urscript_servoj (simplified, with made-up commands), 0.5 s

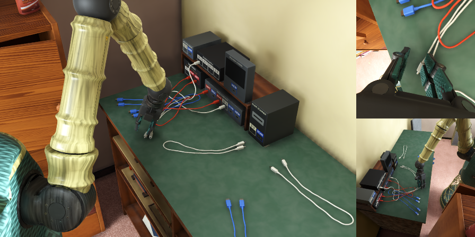R joints 152 7 -18 125 49 -33 122, 613 -317 860, 18 34 -92, -4 -93 -36, 36. Torso joints 496. Base. Camera -583 -614 1862, 78 11 -62, 11 -99 -3
servoj([2.6613, 0.1296, -0.3148, 2.1745, 0.8601, -0.5830, 2.1248])
rq_move(173)
set_torso([0.496])
set_base([0.000, 0.000, 0.0000])

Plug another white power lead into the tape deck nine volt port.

servoj([2.6643, 0.1498, -0.3622, 2.1591, 0.8306, -0.6107, 2.1088])
rq_move(174)
